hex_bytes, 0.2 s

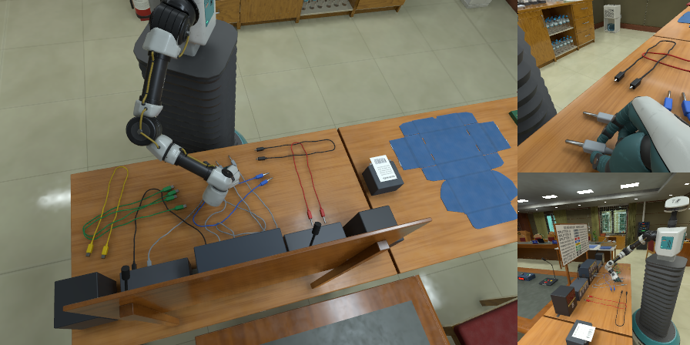R -48 1209 612, -33 79 52, 84 0 54, 2, tips 16 34 124, 16 59 125, 7 44 66, -10 41 58, -22 41 53. Base. Camera 1231, 7 89 45, 100 -8 0

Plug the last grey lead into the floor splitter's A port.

8BB7F76E382B809869FFF8008008008008008008008008008088077F4800800800800800800
